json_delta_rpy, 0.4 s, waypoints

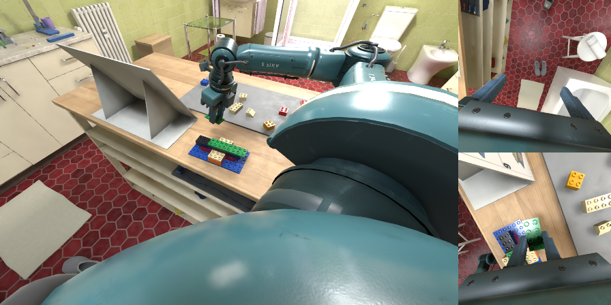R 433 -384 93, 21 1 -98, 7 -100 0, 31. L 611 239 317, 0 0 -100, -26 97 0, 110. Base. Head -48 49. Camera 81 -58 462, 44 -48 -76, -74 -67 0

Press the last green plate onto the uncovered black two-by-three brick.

{"right": {"position": {"x": -6.4, "y": 72.1, "z": -16.5}, "rotation": {"roll": 0.3, "pitch": 0.2, "yaw": 12.0}, "grip": 0.00}, "left": {"position": {"x": 0.0, "y": -0.1, "z": 0.1}}, "base": {"forward": 0.1, "left": 0.0, "turn_left": 0.0}}
